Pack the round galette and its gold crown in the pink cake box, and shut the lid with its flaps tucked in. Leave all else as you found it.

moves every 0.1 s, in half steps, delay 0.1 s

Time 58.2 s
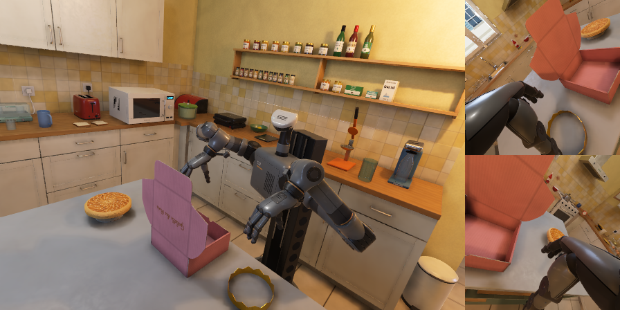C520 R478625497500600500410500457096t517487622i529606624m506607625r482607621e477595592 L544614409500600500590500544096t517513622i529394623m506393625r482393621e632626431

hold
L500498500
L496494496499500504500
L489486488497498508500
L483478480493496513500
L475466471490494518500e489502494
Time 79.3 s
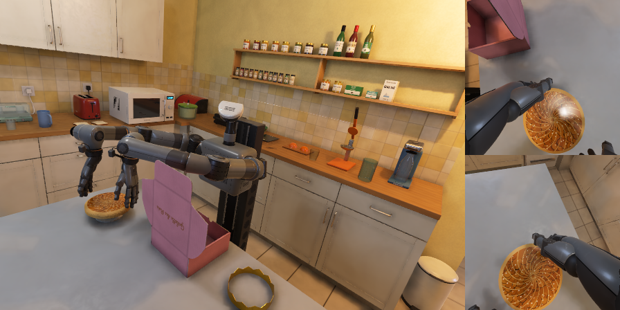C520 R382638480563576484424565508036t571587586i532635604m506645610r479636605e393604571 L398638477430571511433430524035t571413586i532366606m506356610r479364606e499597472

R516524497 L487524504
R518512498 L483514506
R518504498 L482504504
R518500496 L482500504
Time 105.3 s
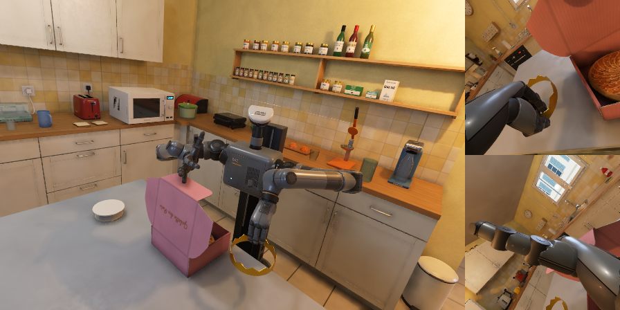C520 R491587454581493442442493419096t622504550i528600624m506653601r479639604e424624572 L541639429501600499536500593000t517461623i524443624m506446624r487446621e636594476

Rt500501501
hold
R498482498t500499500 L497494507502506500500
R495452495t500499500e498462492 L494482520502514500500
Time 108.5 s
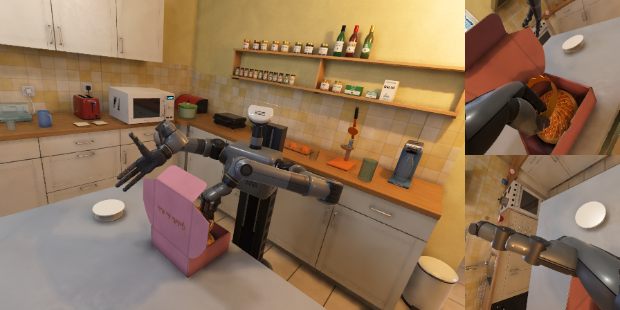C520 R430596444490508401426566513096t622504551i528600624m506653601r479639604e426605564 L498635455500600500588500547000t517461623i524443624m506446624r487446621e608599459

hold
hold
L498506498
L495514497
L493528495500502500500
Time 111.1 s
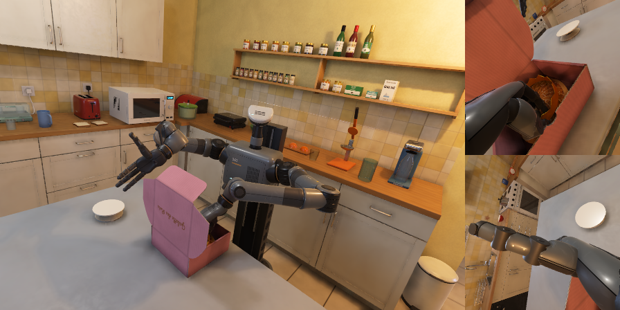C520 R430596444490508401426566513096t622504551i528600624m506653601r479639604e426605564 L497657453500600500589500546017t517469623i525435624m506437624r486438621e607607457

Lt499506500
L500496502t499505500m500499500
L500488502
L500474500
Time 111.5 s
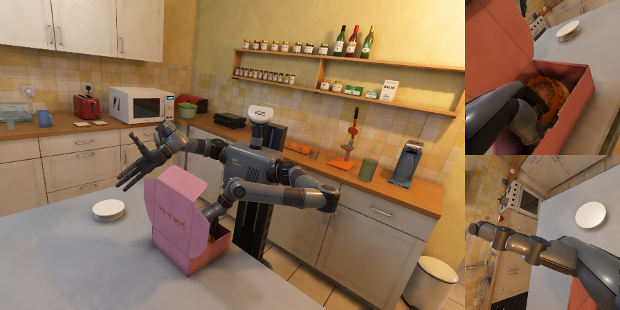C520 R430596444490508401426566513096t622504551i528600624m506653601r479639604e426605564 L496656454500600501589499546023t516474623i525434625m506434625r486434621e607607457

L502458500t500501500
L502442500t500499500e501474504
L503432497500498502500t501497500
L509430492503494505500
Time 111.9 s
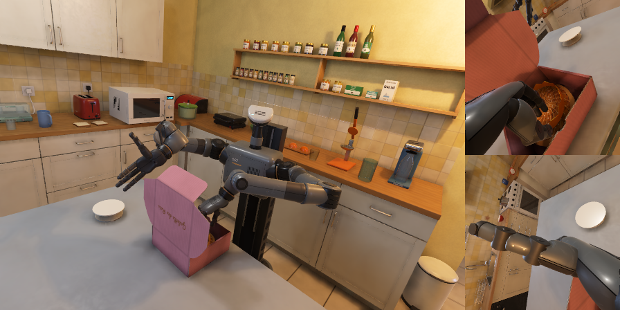C520 R430595444490508401426566513096t622504551i528600624m506653601r479639604e426605564 L497646453500600500589500546024t516475623i525434625m506434624r486434621e607604458

L517438486508488509500
L526452480513484514500
L535468472518478517500
L538476469520476518500
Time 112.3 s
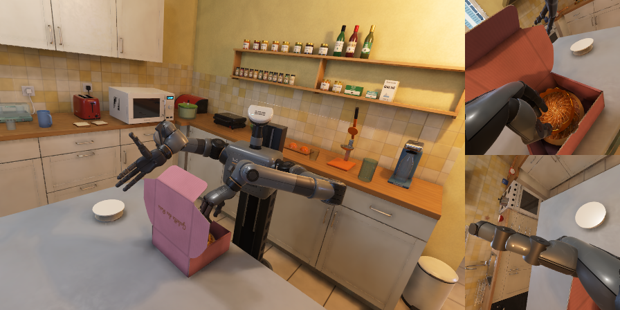C520 R430595444490508401426566513096t622504551i528600624m506653601r479639604e426605564 L502633449490599509582503557022t517473623i525434625m506434624r486434621e615600461

L538478469521474520500
L537478472519474521500
L535480472518474519500
L535480470520474518500
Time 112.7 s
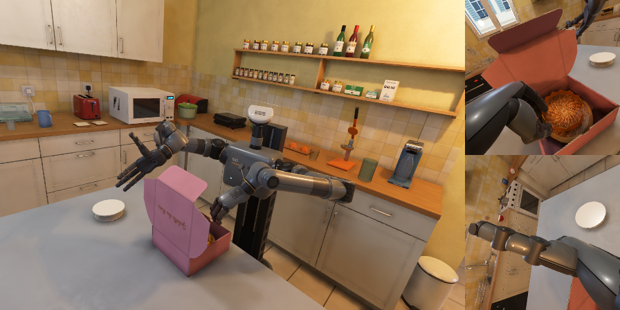C520 R430595444490508401426566513096t622504551i528600624m506653601r479639604e426605564 L509628443473594519569505572022t517473623i525434625m506434624r486434621e626600467

L532480469521474520500
L530480469519474521500
L529480471518476519500
L527478472520476518500
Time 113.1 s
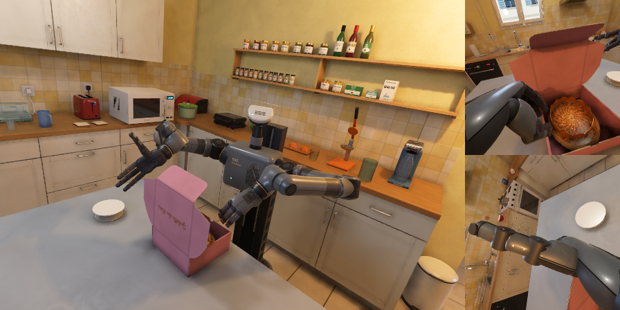C520 R430595444490508401426566513096t622504551i528600624m506653601r479639604e426605564 L515624437455586526554503584022t517473623i525434625m506434624r486434621e634598473

L522480471521474520500
L520480471519474521500
L518480472518474519500
L515480472518474519500
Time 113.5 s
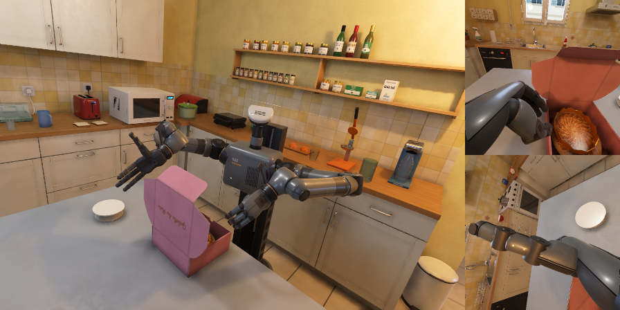C520 R430595444490508401426566513096t622504551i528600624m506653601r479639604e426605564 L519619431438574527536496593022t517473623i525434625m506434624r486434621e638597478

L511482473519474521500
L509482474521476520500
L506482472520474518500
L502480471518474519500
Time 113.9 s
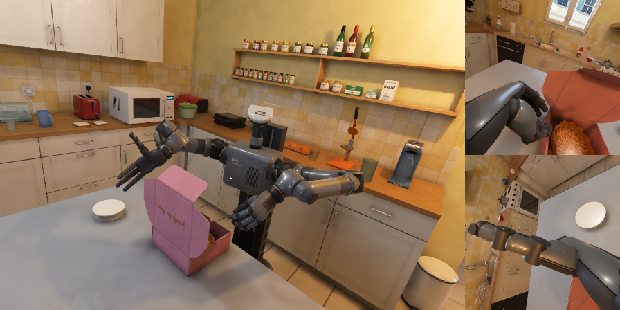C520 R430595444490508401426566513096t622504551i528600624m506653601r479639604e426605564 L521614425424560524519486597022t517473623i525434625m506434624r486434621e640596480

L500480471519474521500
L497480474519474521500
Rt500501500 L495480475518474519500
L492480473518476519500
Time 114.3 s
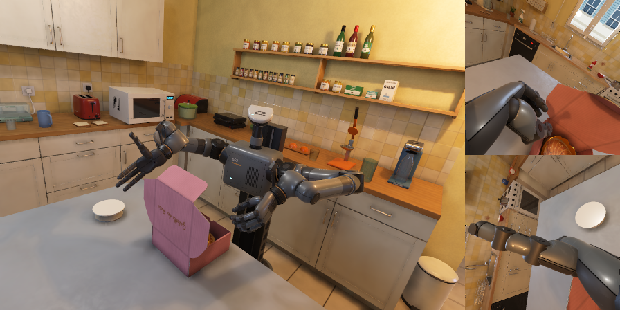C520 R430595444490508401426566513096t622504551i528600624m506653601r479639604e426605564 L520610418412545515503474597022t517473623i525434625m506434624r486434621e639596479

L488480474519474521500
Rt500501500 L486482474521474520500
L484482475520474518500
L484480473518474519500e478494482
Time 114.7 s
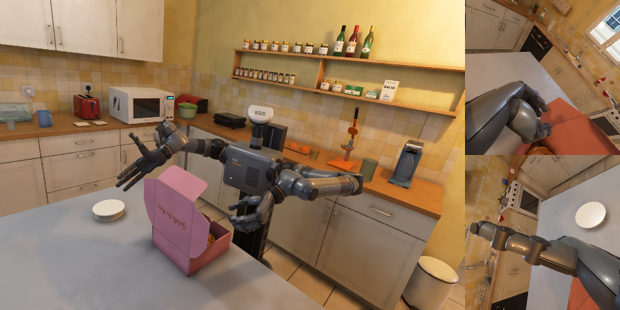C520 R430595444490508401426566513096t622505551i528600624m506653601r479639604e426605564 L517606413405532505492461592022t517473623i525434625m506434624r486434621e637596477

Rt500501501 L480480474518474519500e477498480
L478478474519474521500e475500479
L478480474521474520500
Rt500499500 L478480474518474519500
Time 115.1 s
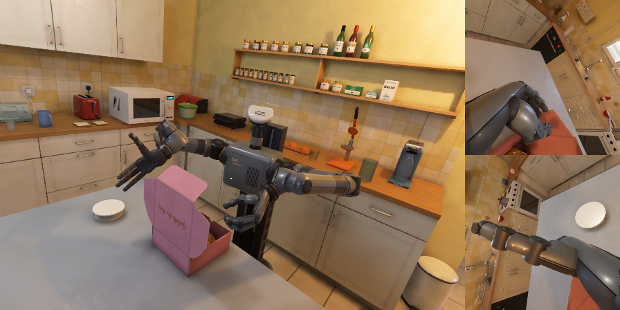C520 R430595444490508401426566513096t622506551i528600624m506653601r479639604e426605564 L513601407402518490482447583022t517473623i525434625m506434624r486434621e633596473

L479482476516476517500
L482484481513482514500
Rt500499499 L487490488510486510500
L493494495506492507500
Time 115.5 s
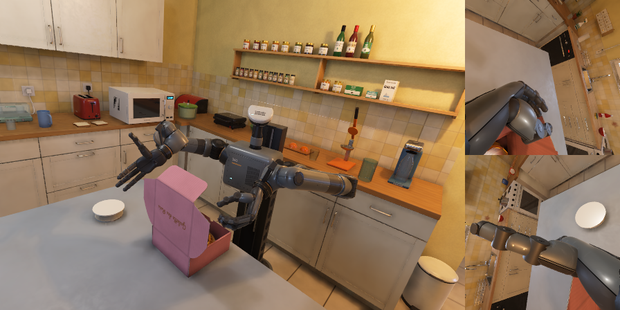C520 R430596444490508401426566513096t622505551i528600624m506653601r479639604e426605564 L509597401403508476476435572022t517473623i525434625m506434624r486434621e626596468

hold
Rt500501500 L500498500
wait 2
Rt500501501 L500500500t509520501i501492501m500493500r499492500
Lt509523502i501488502m500490502r499488502
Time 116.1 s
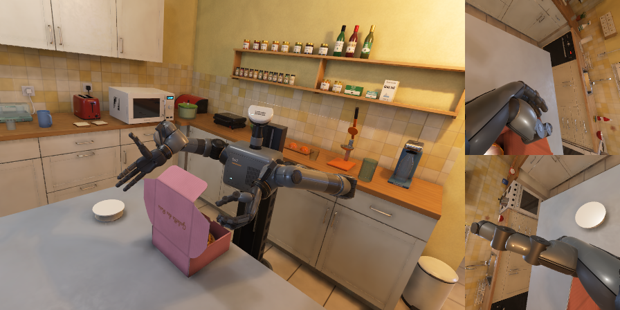C520 R430595444490508401426566513096t622506551i528600624m506653601r479639604e426605564 L508596401404507475477434572022t517473623i525434625m506434624r486434621e625596467

Lt509525500i501488501m500488503r499488502
Rt500499500 Lt511521497i501488500m500488502r499488501
Lt511518496i501488500m500488502r499488500
Rt500499499 Lt512515496i501488500m500487501r499488500
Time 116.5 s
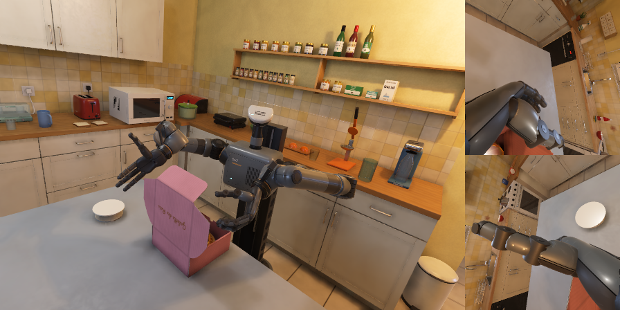C520 R430595444490508401426566513096t622506552i528600624m506653601r479639604e426605564 L508596401404507475477434572064t529501624i527420626m506421627r484419623e625596467

Rt500499499 Lt512512494i501490499m500487500r499488499
Lt512510494i501491499m500487500r499488498
Rt501500500 Lt513506494i501493499m500487499r499488498
Lt513503495m500487498r499488497
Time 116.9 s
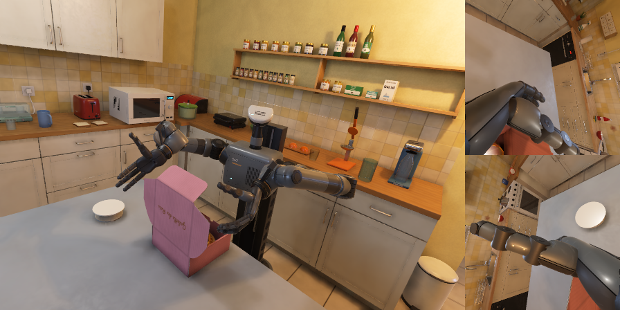C520 R430595444490508401426566513096t622505551i528600624m506653601r479639604e426605564 L508596401404507475477434572096t547520617i528404625m506402628r483401621e625596467

Rt500499500 Lt513501495i500497499m500487497r499488497
Lt513500495i500498500m500487497r499488496
Rt500499499 Lt512499495m500487496r499488495
L497500497t512498494m500488495r499490495
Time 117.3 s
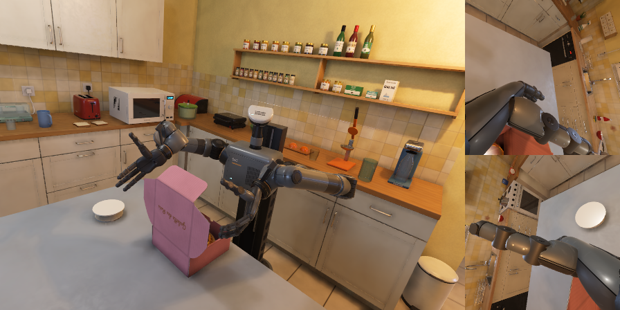C520 R430595444490508401426566513096t622504551i528600624m506653601r479639604e426605564 L508596401404507475477434572096t564522610i528400625m506385625r481386617e625596468

R502500500 L492498491t512498494m500488495r499493497
R502500500500502498500 L485498485t512498493m500488494r500496498
R504502499 L477498480t511498493m500488493r500497499
R504502501t500500501 L474498475t511497493m500489493r500497499
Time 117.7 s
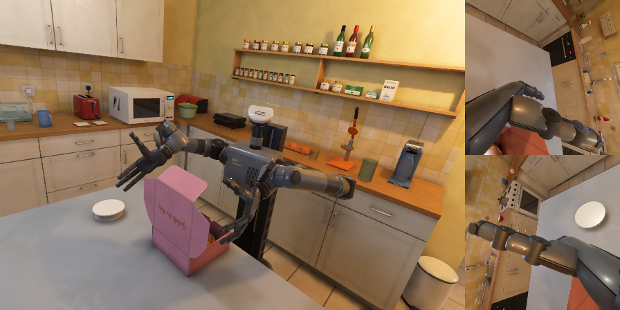C520 R430595444489508401426566513096t622504550i528600624m506653601r479639604e426605564 L507596399403507475477434572096t578520603i528400625m506371619r480377613e623597466

R504502501 L474496475t511497492m500489492r500497499
R502500502 L475498477t510497492m500490492
R504500501 L473498481t510497491m500492494
R504500499 L472498485t509496491m500495496
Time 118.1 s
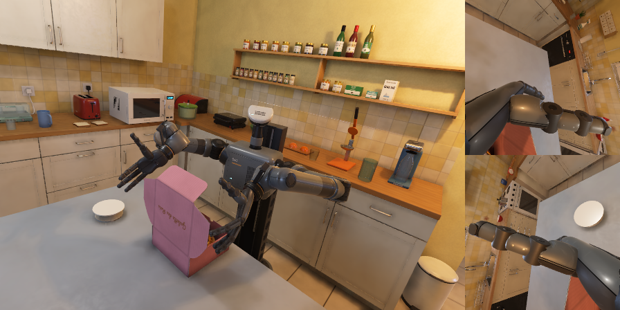C520 R431596444489507401426566513096t622504551i528600624m506653601r479639604e427605564 L500596393403507475477434572096t593516592i528400625m506355608r480373612e615598461

Rt500500499 L472498492t509496491m500496497
R502500498 L472500496t509495491m500496497
L475500497t508496491m500496497
R502500500t500501501 L483500497t508496490m500498498
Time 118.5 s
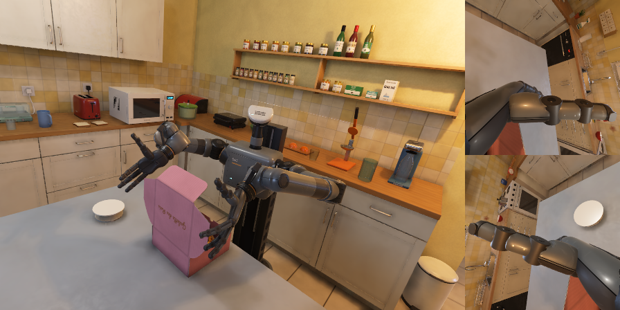C520 R432596444489507401426566513096t622504550i528600624m506653601r479639604e427605563 L495596391403507475477434572096t604511582i528400625m506349604r480373612e610599460

Rt500502501 L489500498t507496490m500499499
L496498499t507495489m500497496
Lt506495489
Lt506495489
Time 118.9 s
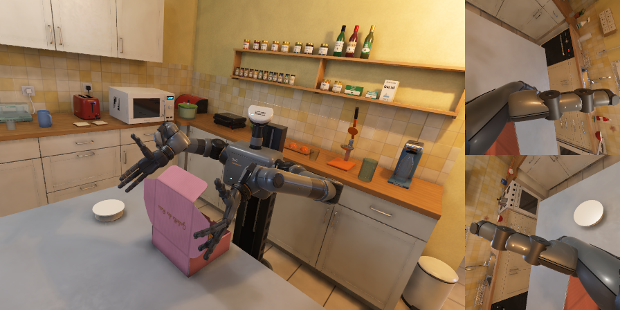C520 R432596444489507401426566513096t622505551i528600624m506653601r479639604e427605563 L492596391403507475477434571096t615504567i528400625m506346601r480373612e608599459

L500500500t505495489
Rr500502498 Lt505494489
Rr500499500
Rr500499501 Lt501498496
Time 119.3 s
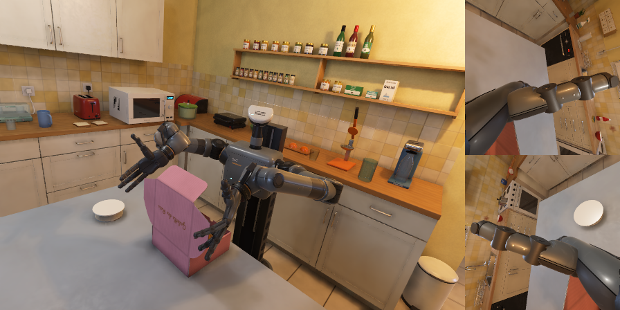C520 R432596444489507401426566513096t622506551i528600624m506653601r479639603e427605563 L492596391404507475477434571096t621498554i528400625m506345600r480373612e608599459

Rr500497503
Rr501495504
Rr500498502 Lt500499500
Rr500499501
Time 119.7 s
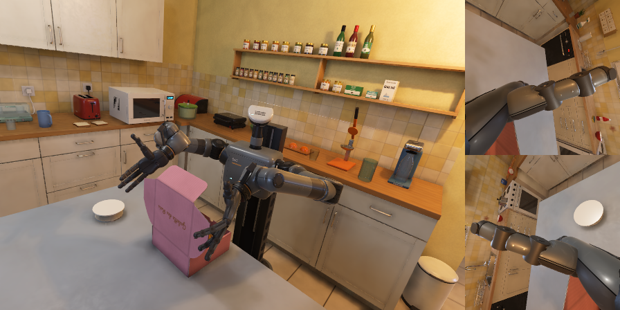C520 R432596444489507401426566513096t622506551i528600624m506653601r479635607e427605563 L492596391404507475477434571096t622496550i528400625m506345600r480373612e608599459

Rr500498501 Lt500499501
Rr500500499
Rr500499500
Rr500497502
Rr501495504
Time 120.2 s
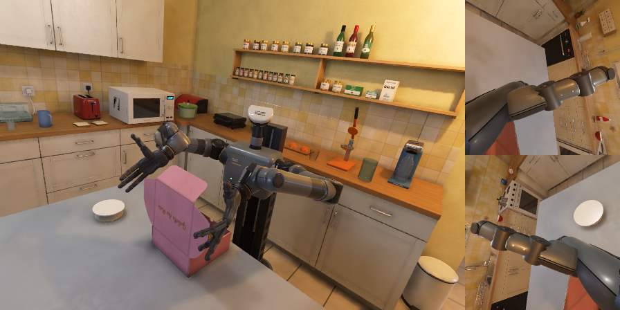C520 R432596444489507401426566513096t622506551i528600624m506653601r479634607e427605563 L492596391404507475477434571096t622495551i528400625m506345600r480373612e608599459

hold
R502500500r500497502 L498500502
R507498496 L495500507
R514498491 L490500512
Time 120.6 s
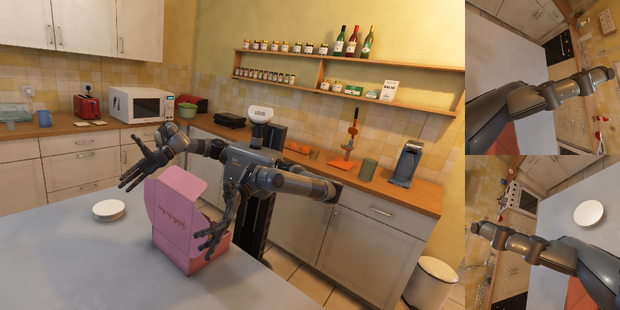C520 R432596444489507401426566513096t622506551i528600624m506653601r480629611e427605563 L492596391404507475477434571096t622495551i528400625m506345600r480373612e608599459

R526496486r500499500 L488500521
R532496489 L490500529
R535498499 L496500531
R533500509 L505500534
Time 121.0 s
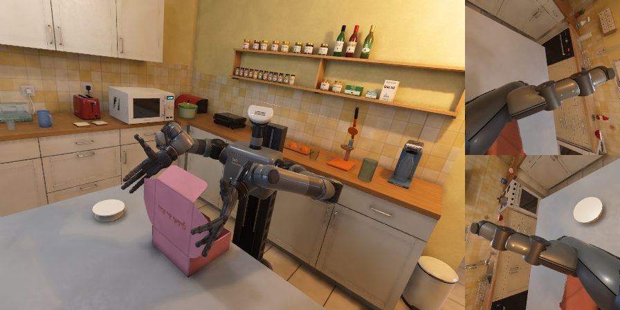C520 R438596441489508401426566513096t622506551i528600624m506653601r480627611e428604559 L490596396404507475477434572096t622495551i528400625m506345600r480373612e608598459

R532498518500502498500r500499501 L513498534502498500500
R537498521499502494500r500499501 L515498540506498499500
R543498518501504487500 L512498545512496499500r500502502
R546496513502508481500 L506498546520492500500
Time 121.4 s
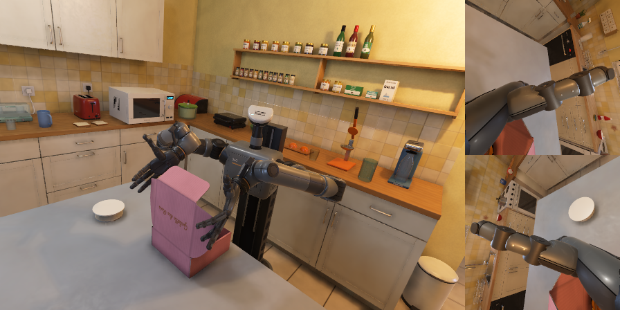C520 R444596445488508401427567514096t622506551i528600624m506653601r480629611e428604559 L492596402404508474475433570096t622495551i528400625m506345600r480372611e612597461

R545496501505512476500 L493498544526490499500r500503503
R540498487506512472500r500499501 L482496541530488498500r500503502
R530498477508508470500r500499501 L473498526530492496500r500502501
R515500476508504470500 L472500512530498496500r500499498e457488491
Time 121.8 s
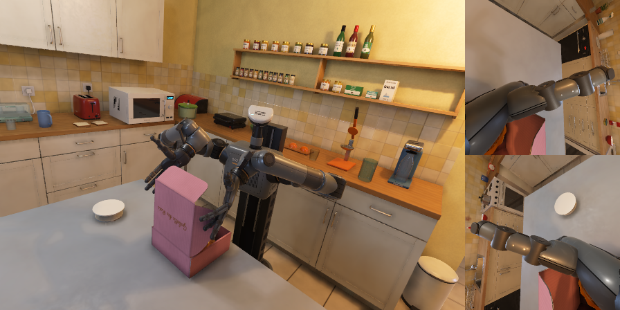C520 R453596445483515403442579522096t622506551i528600624m506653601r480628611e433602549 L491596412406515469470421554096t622495551i528400625m506345600r480375614e607594460

R500500482506496470500 L479500498531506500500r500496496
R489500488500488471500r500499501 L487500488529512502500r500496496
R484500491500484471500 L491500486527516502500t500500499r500497497
R483502489505484474500 L493504485526514499500r500499500
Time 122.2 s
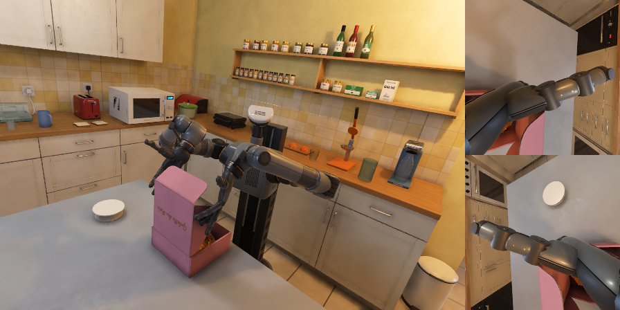C520 R454596441492522403459588523096t622506551i528600624m506653601r480629611e433605548 L487596411405522478471412537096t622495551i528400625m506345600r480370609e601595458

R485504485513486477500 L489504486525512491500r500504504
R490506482520488479500 L485506487523512483500t500499501r500504504
R492506481523490483500r500499501 L483506487522510479500r500504504
R494508483523492485500 L481504490520508477500r501506505
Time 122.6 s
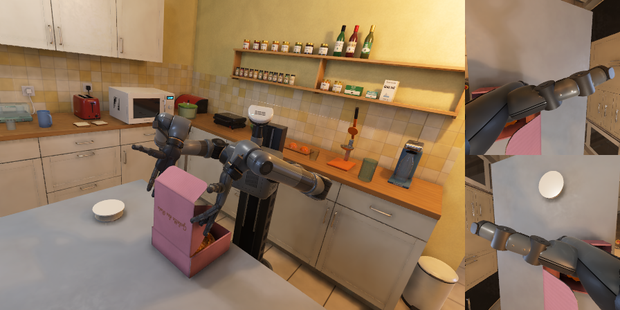C520 R451597438506534406472591531096t622506551i528600624m506653601r480629611e436604544 L485598408406533493466409524096t622494551i528400625m506345600r480370610e589594457

R496504489517494486500 L487504495515506483500t501500500r501508506
R498504492510496492500 L491502498508502490500r501508505
R499500496505498497500 L496500499503500495500t500502499r500504502
R502500500 Lt500503498r500498498
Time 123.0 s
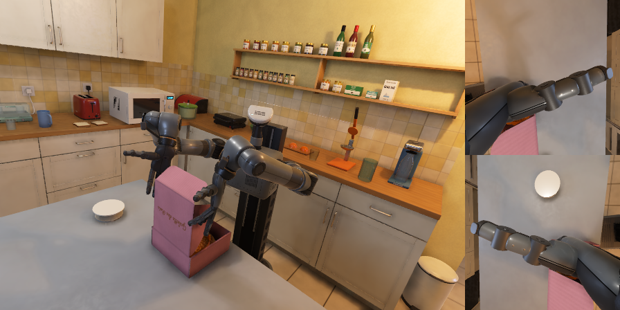C520 R450599436513544411477588541096t622506551i528600624m506653601r480630611e440601540 L483599407410544500456412517096t622494551i528400625m506345600r480374614e580592458

Lt500502499r500496496
Lr500496496
Lr500498497
Lr500502501
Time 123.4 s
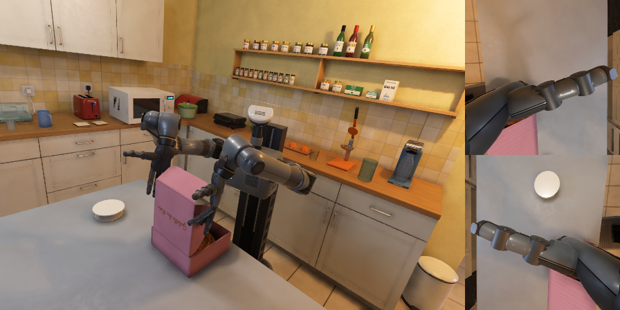C520 R450599436513545412477588541096t622506551i528600624m506653601r480630611e440601540 L482599407410544500456412517096t622496550i528400625m506345600r480370609e579591458

Lr501506504
Lr501505504
R502498498498496500500 L498498502500504500500r500504504
R505498497498488502500 L495498505498512500500r500504504
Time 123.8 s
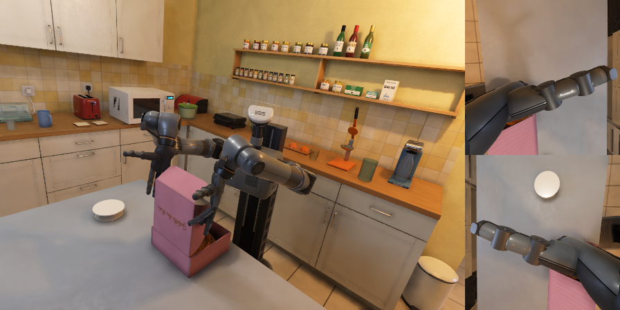C520 R450599436513545412477588541096t622506551i528600624m506653601r480630611e440602540 L483599407410545500456412517096t622496550i528400625m506345600r480371610e579592458

R509498494499480504500 L492498510496522501500
R513498493499472506500 L490498512494528499500r501506504
R518498496500466508500 L491498514492532500500r501506504
R520500498500464510500r500499501 L492498520490534500500r501506503
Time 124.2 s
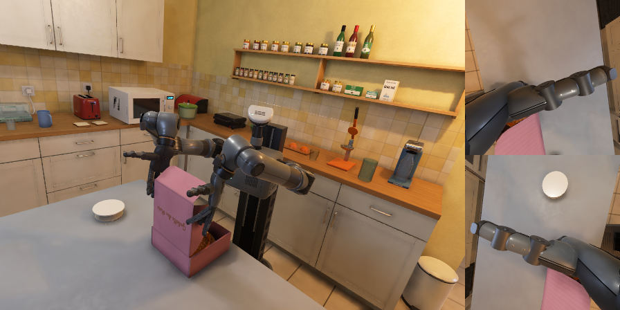C520 R453598435527545415466587536096t622506551i528600624m506653601r480630611e440602539 L481599410412545514460413528096t622496550i528400625m506345600r480373612e577592458

R523500501498464511500 L497500523487536499500r500504502
R526502505498466511500 L501500526487536499500r500501500
R529504510499468513500 L504502530488534501500r500500499
R532508514497470513500 L509506533488530502500r500500499
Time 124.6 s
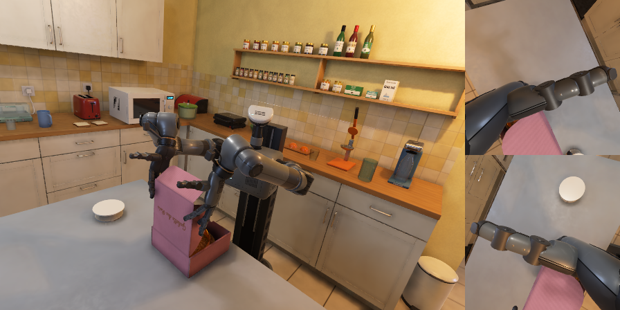C520 R458599436544548424451583524096t622506551i528600624m506653601r480631610e440602539 L481599415419549533469417546096t622496550i528400625m506345600r480373612e579593458

R533510520496474511500 L514510536488524502500
R533514522496482509500 L518514537490518502500r500502502
R534516525493488508500 L520518537493512504500r500503503
R532520528493494508500 L522520534493508506500r500504504
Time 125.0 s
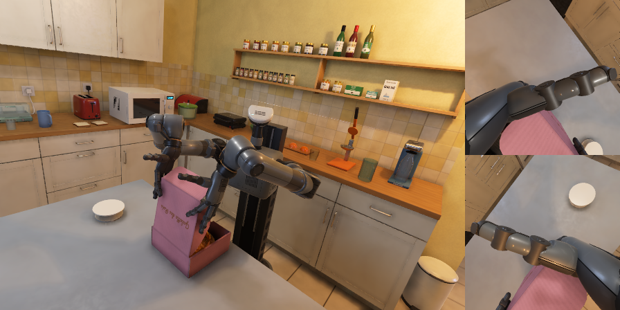C520 R466601441552551431440579513096t622506551i528600624m506653601r480631610e437605542 L485601423424551541478421558096t622496550i528400625m506345600r480371610e588596456

R530520526493496506500r500498501 L521522532493504506500
R526520525493498504500 L521520530495502507500r501505504
R521516520495500503500 L515516523497500505500r501506504
R513510514r500499502 L512512516499500504500r500505502
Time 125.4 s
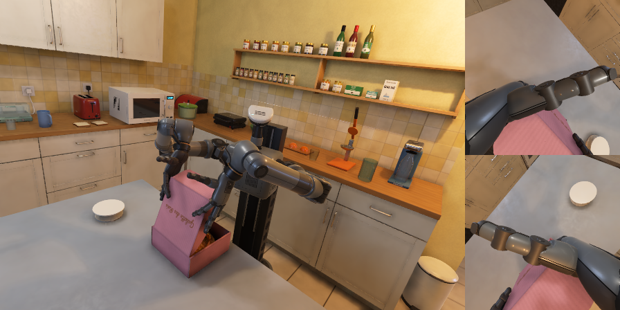C520 R472605446551550430436576508096t622506551i528600624m506653601r480631610e434609547 L489606430424550540483424563096t622496550i528400625m506345600r480373613e598599457

Ri500499501 Lr500500499
Ri500497501 Lr500497497
Lr500497497
Ri500499500
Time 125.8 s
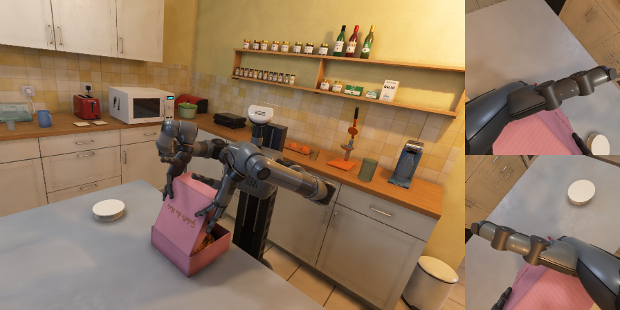C520 R473606447550550430435576508096t622506551i528599625m506653601r479632610e434609547 L490607431423549540484424563096t622496550i528400625m506345600r480372611e600599457

Ri500502500 Lr500501501
R502500500498500500500i500503499 Lr500504504
Ri500504499
Lr500504504
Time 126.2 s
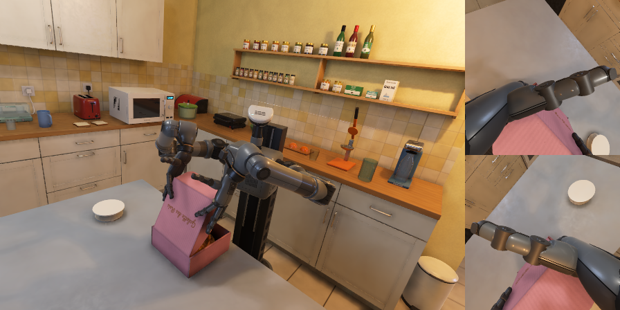C520 R473606447550550430435576507096t622506551i528600625m506653601r480632610e434609547 L490607431423550540484424563096t622496550i528400625m506345600r480371611e599599457

Ri500503499 Lr501506504
Lr501506504
L498500502r500504502
R503504503498500500500i500497501 L501502506498500502500r500501500
